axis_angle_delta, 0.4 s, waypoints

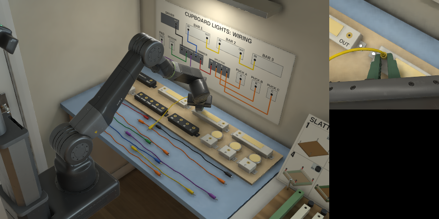R 765 -27 56, 46 31 -83, 56 -83 0, 12. Camera -469 -954 1233, 57 54 -61, 69 -72 1

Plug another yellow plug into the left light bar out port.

position: -0.8 -0.5 1.2; rotation: -0.45 0.89 -0.10 0.2; gripper: 2.4
